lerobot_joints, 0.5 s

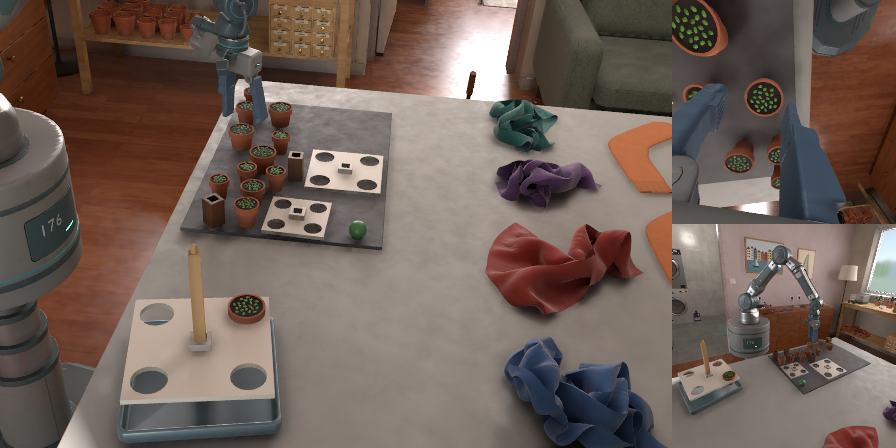R joints -49 34 109 5 39 -35, 356 391 940, -7 0 -100, -98 17 7, 66. Torso joints 225. Base. Camera 960 -966 1679, -21 79 -57, 96 29 5
{"j1.pos": -48.7, "j2.pos": 34.1, "j3.pos": 109.0, "j4.pos": 4.8, "j5.pos": 39.4, "j6.pos": -35.4, "grip.pos": 74, "t1.pos": 224.8, "forward.pos": 0.0, "left.pos": 0.0, "turn_left.pos": 0.0}

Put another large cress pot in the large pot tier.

{"j1.pos": -48.8, "j2.pos": 37.8, "j3.pos": 109.6, "j4.pos": 5.3, "j5.pos": 35.2, "j6.pos": -35.9, "grip.pos": 74, "t1.pos": 224.7, "forward.pos": 0.0, "left.pos": 0.0, "turn_left.pos": 0.0}
